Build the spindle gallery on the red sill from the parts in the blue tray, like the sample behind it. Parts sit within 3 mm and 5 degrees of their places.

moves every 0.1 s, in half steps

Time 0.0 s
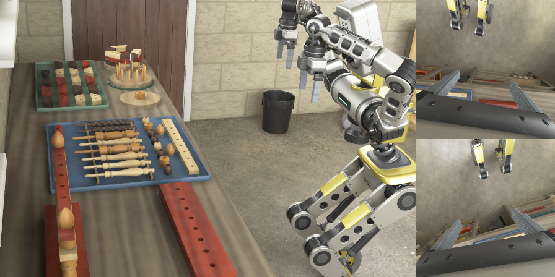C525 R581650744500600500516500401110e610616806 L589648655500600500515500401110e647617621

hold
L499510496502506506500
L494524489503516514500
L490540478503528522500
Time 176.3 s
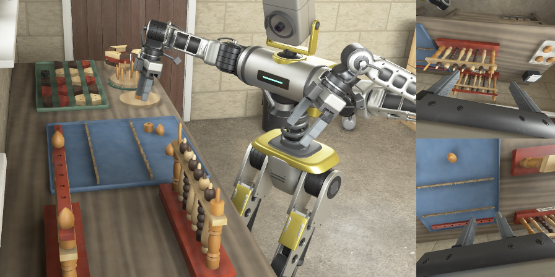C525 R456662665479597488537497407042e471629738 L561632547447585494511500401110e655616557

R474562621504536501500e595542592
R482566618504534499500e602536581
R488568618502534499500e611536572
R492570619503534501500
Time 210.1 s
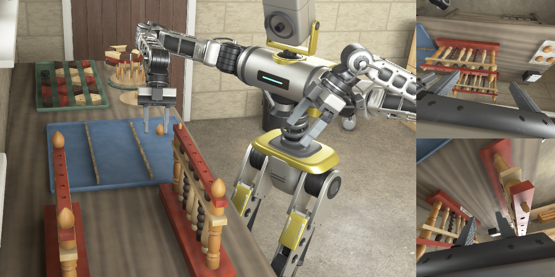C525 R472668615503584446600502508045e458625715 L561632547447585494511500401110e655616557

R468536627506492500500
R472538628506492500500
R479538630506494500500
R484540630507494502500
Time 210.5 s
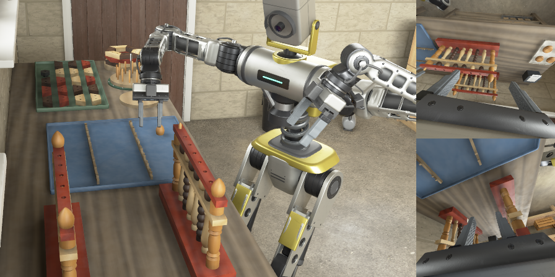C525 R467676642505586450599502513045e474632741 L561632547447585494511500401110e655616557

R486542630509494501500e601530586
R489542629508494499500e605530572
R493542627506494500500e610524561
R496544628506494500500e608512549
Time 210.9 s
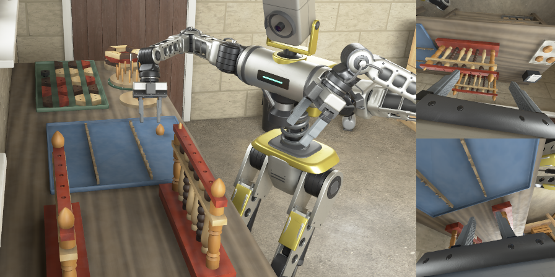C525 R464685670507588454598501517045e497638757 L561632547447585494511500401110e655616557

R498546628506494500500e602510537
R501546626506494500500e593508525
R506546627507494502500e589504518
R508546628507494502500e578498511
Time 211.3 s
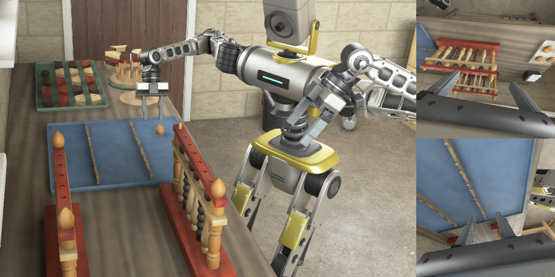C525 R465695697508590458598501521045e518640763 L561632547447585494511500401110e655616557

R510548626507494502500e565502505
R511548625506494500500e551502501
R511550623506494500500e539492501
R511548617506494500500e516462503
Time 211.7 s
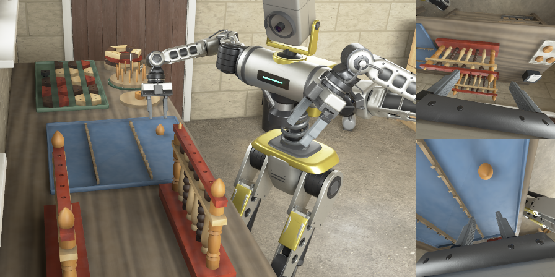C525 R467705724510592462597500525045e530639764 L561632547447585494511500401110e655616557

R508546590e497456503
R505540558503496501500e490472501
R501524527e492486501
Re494492500
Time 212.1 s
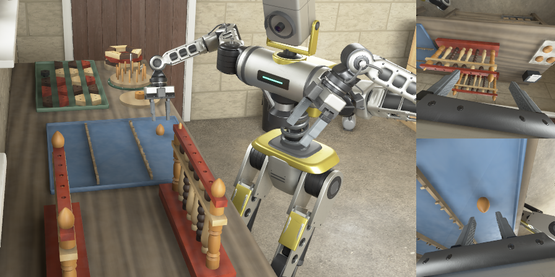C525 R469713738511592463596500528045e528633765 L561632547447585494511500401110e655616557

hold
hold
hold
R501520496
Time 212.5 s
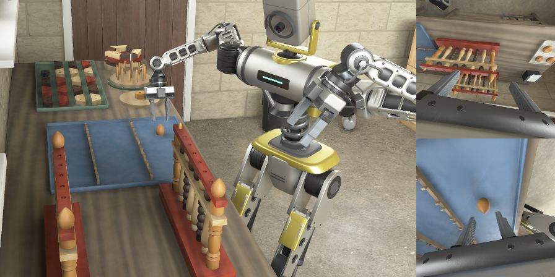C525 R469713738511593464596500528045e528633765 L561632547447585494511500401110e655616557

R500542494503500501500
R498552494
R499550498
R500536500
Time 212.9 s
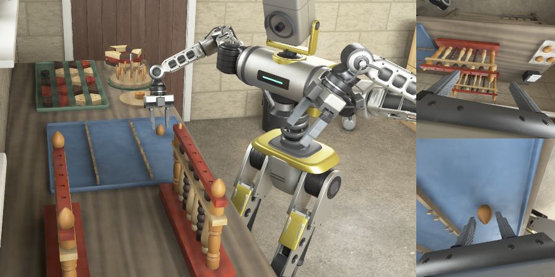C525 R468723737510593465596500528045e525636764 L561632547447585494511500401110e655616557

R500522500
hold
hold
hold
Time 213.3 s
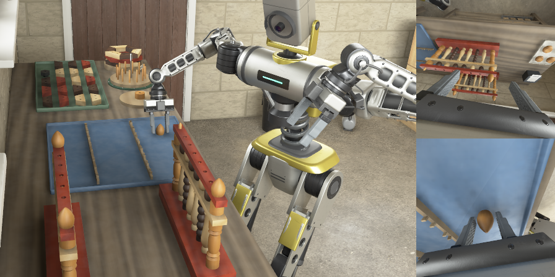C525 R468726737510593465596500528045e524638764 L561632547447585494511500401110e655616557

R500500500500500500460
R500500500500500500460
R500500500500500500469
hold
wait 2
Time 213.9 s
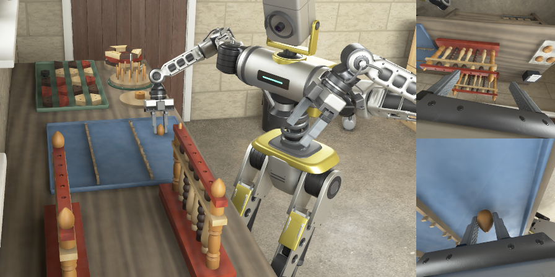C525 R468726737510593465596500528032e524637764 L561632547447585494511500401110e655616557

R500476500
R498450494
R495432466500504500500
R487426432500506500500e503478501
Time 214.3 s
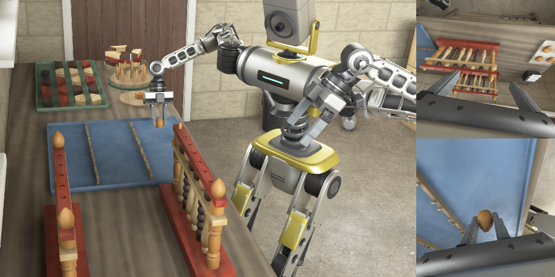C525 R467715732509593465597500526031e526633765 L561632547447585494511500401110e655616557

R481430403499508498500
R480438386497508499500
R482444381498508501500
R484446381500510500500
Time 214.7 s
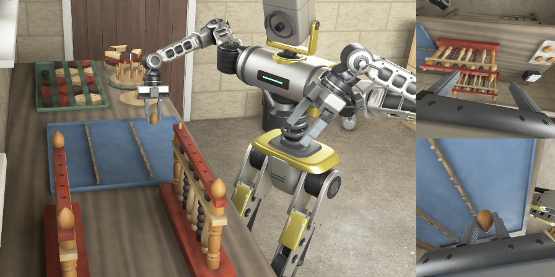C525 R464701708507593464598500521031e520630764 L561632547447585494511500401110e655616557

R488446379499510498500e432500487
R494446379499510498500e429508484
R501444381500510500500
R506444382500510500500
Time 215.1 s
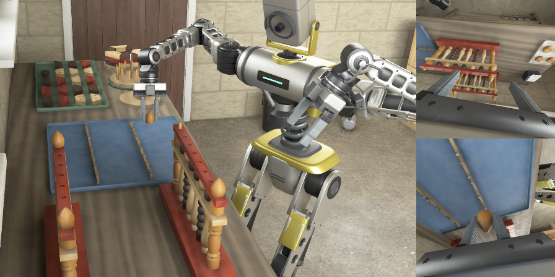C525 R463690683505593464599500514031e505630761 L561632547447585494511500401110e655616557

R512444382499510498500
R519442383499510498500
R528442385501510497500
R537442388501510497500
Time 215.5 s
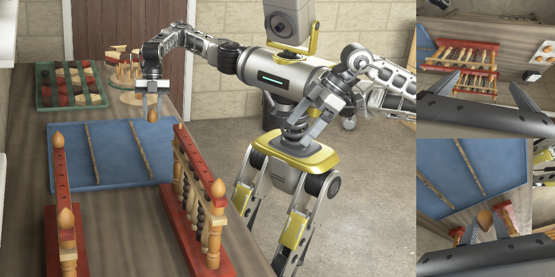C525 R468677658504594465600498507031e483630750 L561632547447585494511500401110e655616557

R544442389499510498500
R550444394498510501500
R558446398498510501500e418484380 Le500498500
R563446402498512501500
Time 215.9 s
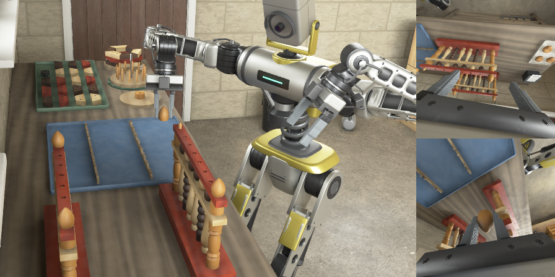C525 R479665635501594465600499500031e464630727 L561632547447585494511500401110e655616557

R562452411499510503500
R556462424498508501500
R542480443498506501500
R527496463498506501500
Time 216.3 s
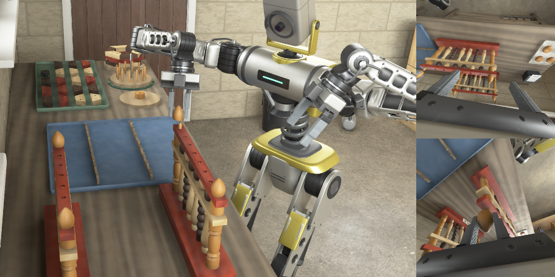C525 R489659621498593464600500494031e455625703 L561632547447585494511500401110e655616557

R515504482
R506504494
hold
R500500500
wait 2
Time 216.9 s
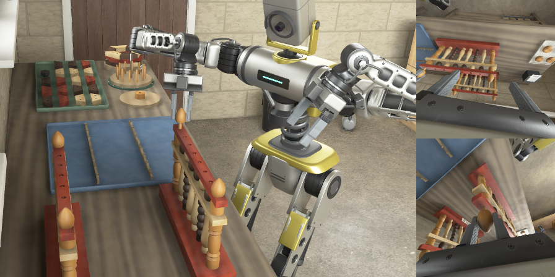C525 R491659619497593464600500493031e455624699 L561632547447585494511500401110e655616557

hold
R500508500
R499516498498500501500
R500522500
R498522501
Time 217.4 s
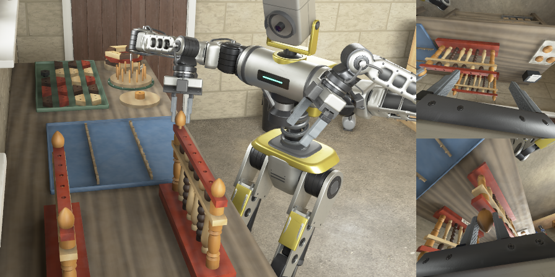C525 R491662619497593463600500493031e454626699 L561632547447585494511500401110e655616557

R500518500e500500506
R500514500
R500508500
hold
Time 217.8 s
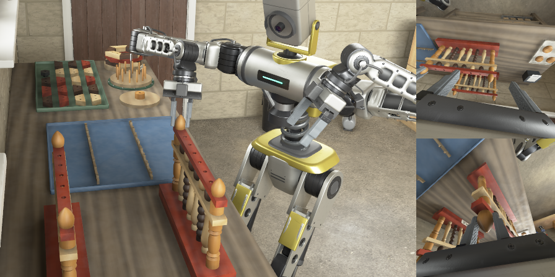C525 R490665619497593463600500493032e455626700 L561632547447585494511500401110e655616557

hold
R500502500500500500513
hold
R500502500
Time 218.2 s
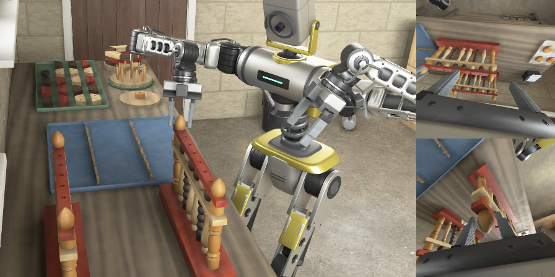C525 R490665619497593463600500493045e455626700 L561632547447585494511500401110e655616557

hold
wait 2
R501480508
R501460516
R499448528
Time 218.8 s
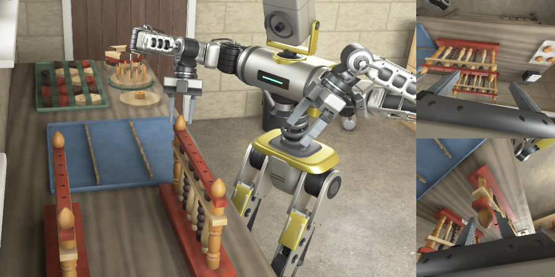C525 R491661621497593463600500493045e455625702 L561632547447585494511500401110e655616557

R496448537
R486452564
R476462591
R473472605
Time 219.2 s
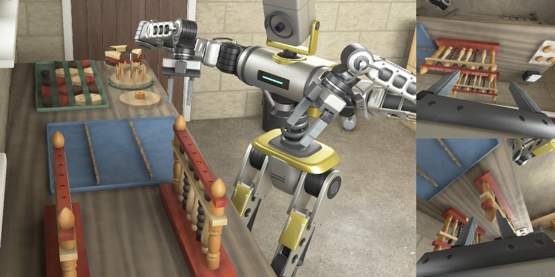C525 R488651634497593462600501493045e459623716 L561632547447585494511500401110e655616557

R472480603
R476486582
R482490559
R490496533
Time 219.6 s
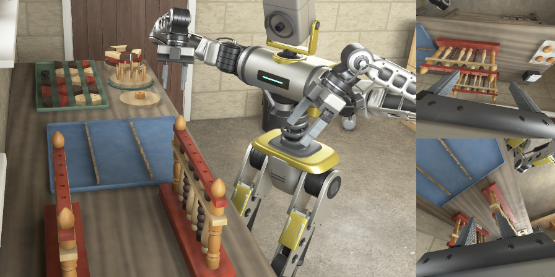C525 R483648652497593462600500493045e470628736 L561632547447585494511500401110e655616557

hold
hold
hold
hold
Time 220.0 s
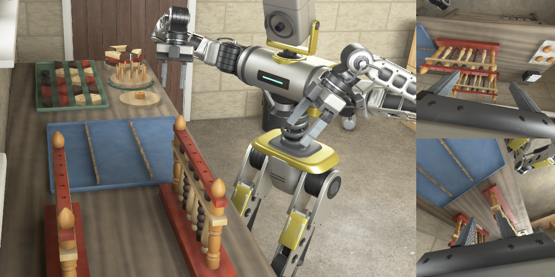C525 R483648653497593463600500493045e471628737 L561632547447585494511500401110e655616557

hold
hold
hold
hold
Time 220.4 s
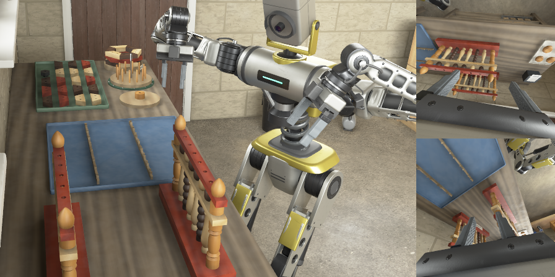C525 R482648653497593463600500493045e471628737 L561632547447585494511500401110e655616557

hold
hold
hold
hold
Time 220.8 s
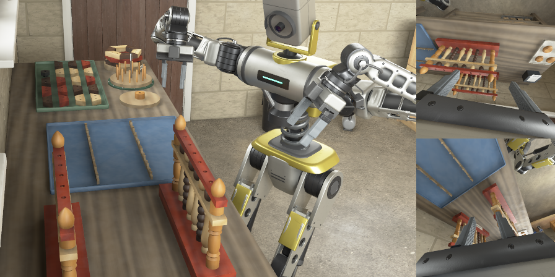C525 R482648653497593463600500493045e471628737 L561632547447585494511500401110e655616557

done
